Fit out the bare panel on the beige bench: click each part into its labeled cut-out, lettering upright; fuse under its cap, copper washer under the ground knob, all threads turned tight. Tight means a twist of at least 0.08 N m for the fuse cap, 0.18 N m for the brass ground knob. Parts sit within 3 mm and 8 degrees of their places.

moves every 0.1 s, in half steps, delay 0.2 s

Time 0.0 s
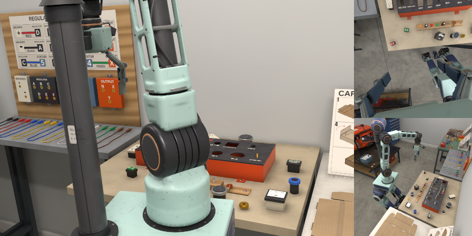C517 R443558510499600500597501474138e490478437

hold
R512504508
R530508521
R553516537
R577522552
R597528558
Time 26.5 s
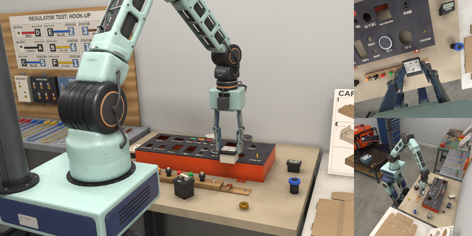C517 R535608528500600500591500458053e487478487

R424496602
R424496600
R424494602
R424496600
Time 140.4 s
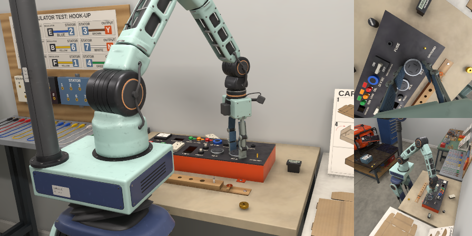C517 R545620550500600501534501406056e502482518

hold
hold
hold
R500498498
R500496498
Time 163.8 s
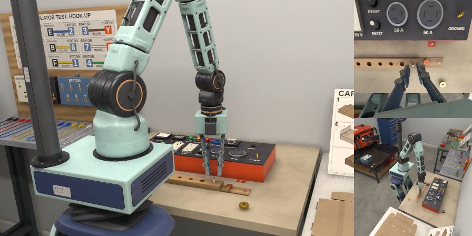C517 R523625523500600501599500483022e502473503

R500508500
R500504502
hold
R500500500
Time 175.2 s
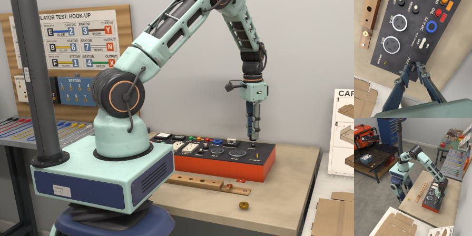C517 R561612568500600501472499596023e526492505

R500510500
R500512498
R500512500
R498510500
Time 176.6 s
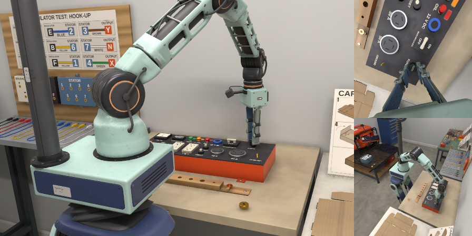C517 R561617568500600501471499596023e527495506

R500502500500524500500
R500504500500550500500
R500504500500580500500
R500504502500602500500
R500504502500614500500
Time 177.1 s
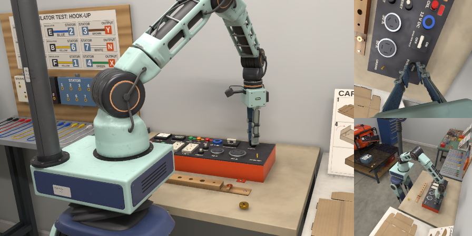C517 R561617568500600501490499599024e526494508

R500504502500616500500
R500504502500616500500
R500504502500618500500
R500504502500616498500
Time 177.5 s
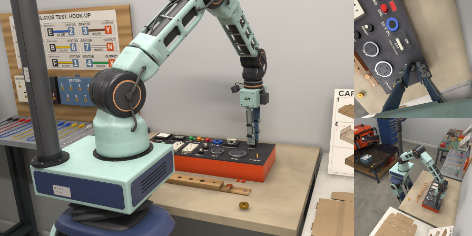C517 R561617568499600501556500583024e521493513

R500504504500616498500
R500504504500616500500
R500504504500616500500
R500504504500618500500
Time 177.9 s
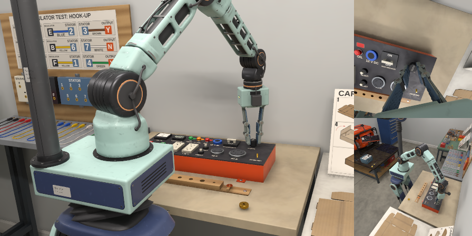C517 R561617567500600501600500499024e515492519

R500504504500618500500
R500504504500618500500
R500504504500616500500
R500504504500618500500
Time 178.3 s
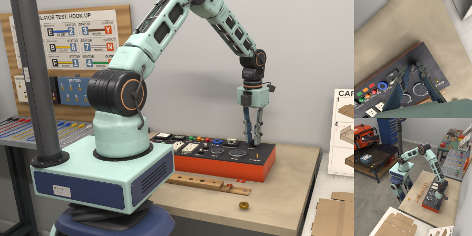C517 R561617567499600501563501422024e509492525

R500504504500618500500
R500502504500616500500
R500502504500616500500
R500502504500616500500
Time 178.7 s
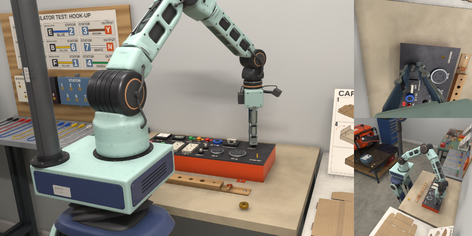C517 R561617568499600501481501402024e503494530

R498502504500618500500
R498502502500616500500e465524533
R498502502500612500500
R498502504498592500500
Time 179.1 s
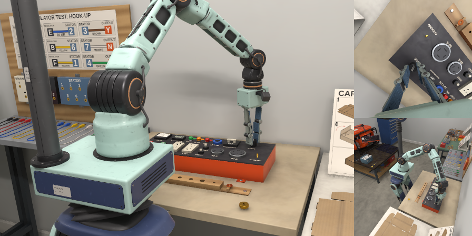C517 R561618568500600501418500442024e498497536

R498502504498568500500
R498502504500536500500
R498502502500512500500
hold
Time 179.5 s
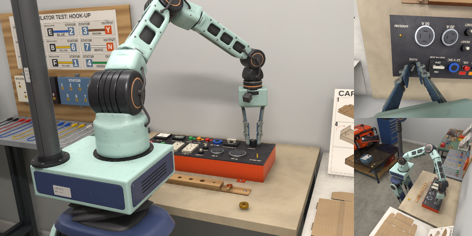C517 R562618568500600500402500518024e492501542

hold
R498502502500474500510
R498502502500448500509
R498502502500418500500
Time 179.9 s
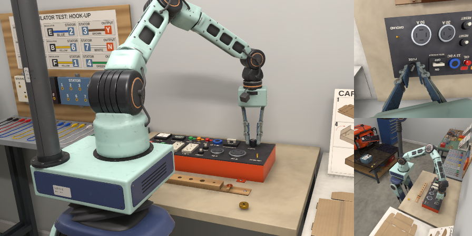C517 R562618568500600500403500524024e492502542

R500500500500398500500
R500500498500388500500
R502500500500388500500
R500500500500388502500
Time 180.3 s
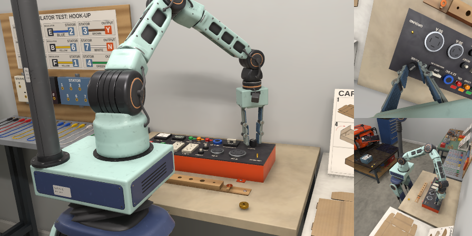C517 R561618568500600501405500468034e495499538

R502500500500386502500
R502500498500388500500
R500500500500386500500
R500500500500386500500
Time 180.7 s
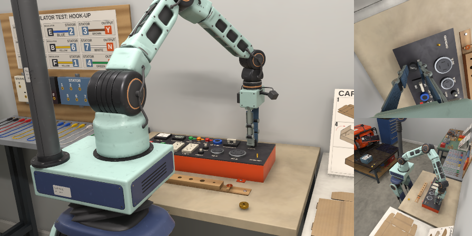C517 R561618568500600501461500408033e501495533

R500500500500386500500
R500500500500386500500
R500500500500388500500
R500500498500388502500
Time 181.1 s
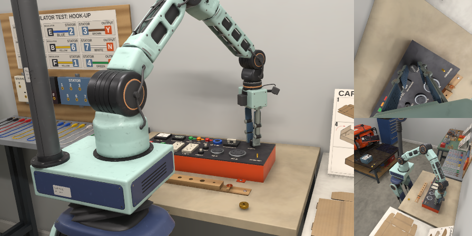C517 R561618568500600501545501411033e507493527

R500500498500388502500
R500500500500386500500
R500502500500386500500
R500502500500388500500
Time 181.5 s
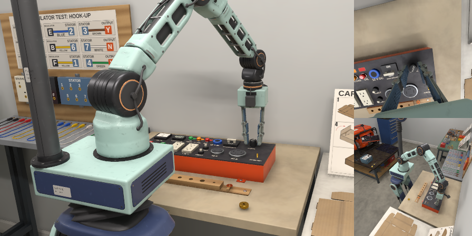C517 R561618568500600501593501464033e513492521

R502500500500388500500
R500500500500388500500
R500500500500390500500
R500500500500412500500
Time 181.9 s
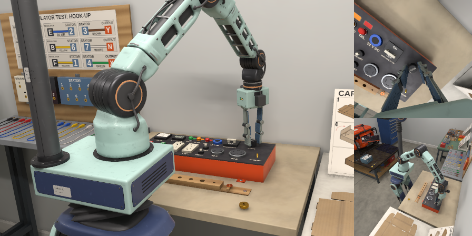C517 R561618568500600501583500556033e519493515

R500500500500440500487
R500500500500488500500
R500502500500536500500
R500500502500578500500
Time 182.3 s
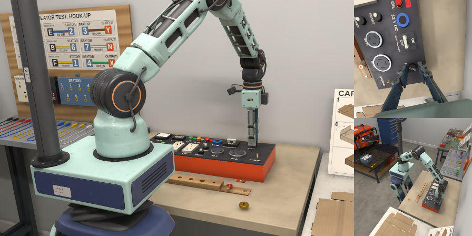C517 R561618568500600501531499595032e524494510

R500500502500604500500
R500500502500612500493
R500500502500614500504
R500500502500614500500
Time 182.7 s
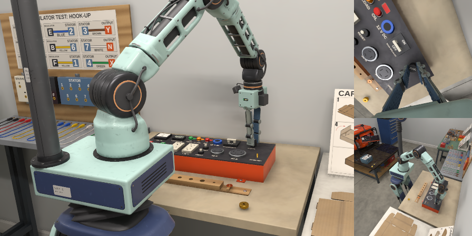C517 R561618568500600500572500569024e520493514

R500500502500612500500
R500500502500612498500
R500500504500614498500e465500533
R500500504500614500500
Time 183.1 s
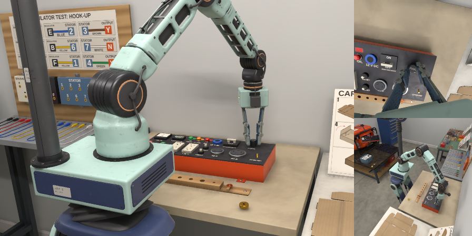C517 R561618568499600501600501491024e515492519

R500500504500614500500
R500500504500614498500
R500498504500614498500
R500498504500614498500
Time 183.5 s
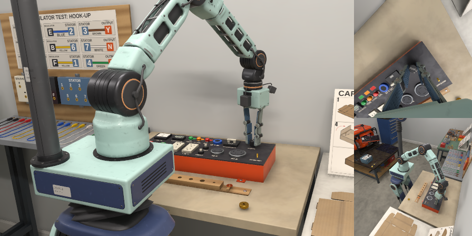C517 R561618568499600501559501419024e509493526

R500498504500612498500
R500498504500614500500
R500498504500614500500
R498498504500612498500
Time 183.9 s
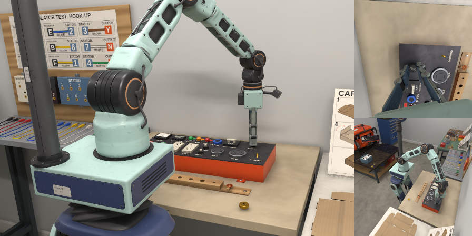C517 R561618568500600501477501403024e503495531

R498498504500614498500
R498498504500614500500
R498498504500608500500
R498498504500590500500
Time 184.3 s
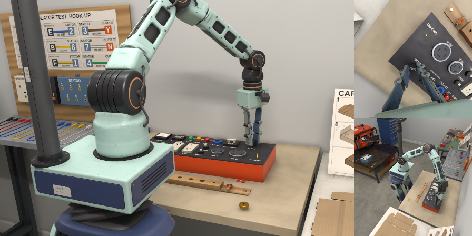C517 R561618568500600501411500453024e497498537

R498498504500564500500
R498498504500534500500
hold
hold
